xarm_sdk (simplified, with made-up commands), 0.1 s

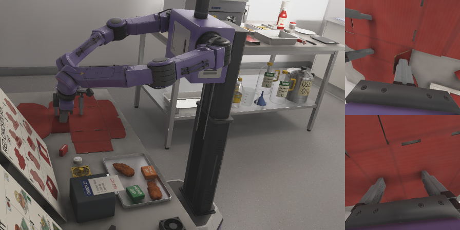R 603 5 859, 0 34 -94, -100 1 0, 93. L 639 145 902, 7 -31 -95, 3 95 -31, 0. Base. Camera 754 1462 1603, -36 -82 -44, -93 34 13
right.set_servo_cartesian([603.3, 5.1, 858.6, -180.0, 19.8, -90.4])
right.set_gripper_position(844)
left.set_servo_cartesian([639.0, 144.6, 901.7, -161.8, 4.6, 179.6])
left.set_gripper_position(0)
base.move(0.0, 0.0, 0.0)

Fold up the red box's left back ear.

right.set_servo_cartesian([603.0, 7.0, 846.4, -180.1, 19.9, -90.5])
right.set_gripper_position(850)
left.set_servo_cartesian([639.7, 119.3, 888.2, -169.3, 9.7, 179.4])
